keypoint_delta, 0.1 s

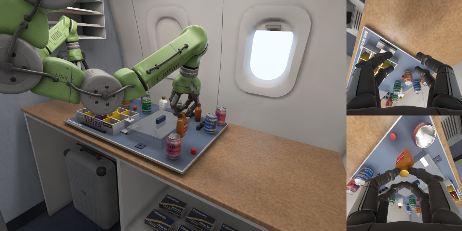R 45 264 691, -7 97 25, -95 1 -32, 15, tips 18 -15 146, 18 16 146, -18 5 146, -18 -5 146. L -462 247 1046, 17 98 1, -5 0 100, 51, tips 18 33 147, 18 -33 147, -18 -32 147, -18 33 147. Base. Camera 435, 2 38 93, 100 -5 0

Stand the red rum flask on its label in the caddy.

R475462519494499494520499508t500516493i500479490m500477487r500523487 L500500500499500504499500495t500500500i500500500m500500500r500500500 B500500500
